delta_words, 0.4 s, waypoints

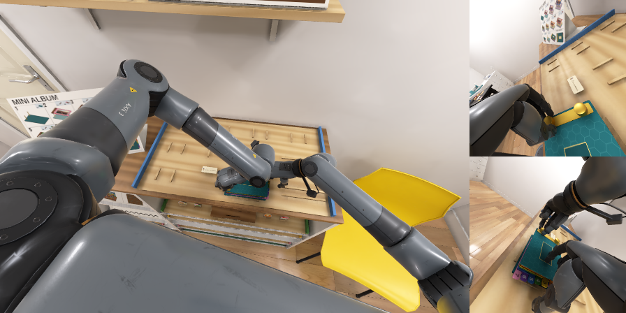R 141 648 311, -14 99 5, -94 -15 30, 47, tips 17 3 123, 28 90 124, 6 44 75, -13 40 67. L -24 636 297, 0 100 0, 100 0 10, 14, tips 16 -32 123, 25 -62 124, 6 -63 124, -14 -43 57. Base. Head 19 56. Camera 706, 0 83 56, 100 0 0

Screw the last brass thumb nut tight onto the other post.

R right 1 down 5 near 1 tipright 1 close 2t500500499i500496500m500500500r500500500 L left 1 ccw 23 open 3t500502500i500498500m500497500r500500500 B500500500 E501500
